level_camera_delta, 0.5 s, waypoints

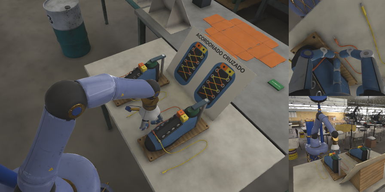R 22 800 452, 0 100 -1, 55 0 84, 15, tips 0 -15 132, 14 8 132, -13 8 132. Base. Camera 856, 0 79 61, 100 0 0

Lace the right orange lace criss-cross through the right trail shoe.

R491550502500499500499t500500500i500500500m500500500
